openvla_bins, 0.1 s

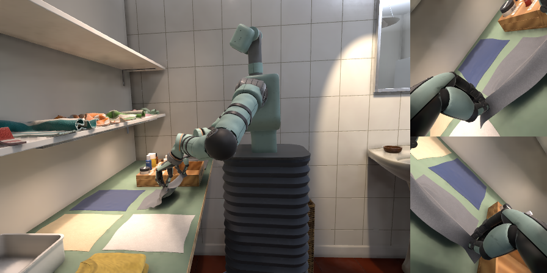R -108 174 1213, 3 99 14, -96 -1 29, 0, tips 14 35 103, 17 47 105, 4 47 104. L -163 199 1039, 3 99 14, 95 2 -30, 0, tips 16 -37 103, 17 -46 105, 4 -43 103. Base. Camera 438, -4 -99 -14

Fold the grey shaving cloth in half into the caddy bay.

125 119 128 128 125 127 0 128 128 128 128 128 128 128 128 128 126 119 128 128 126 128 0 128 128 128 128 128 128 128 128 128 128 128 128
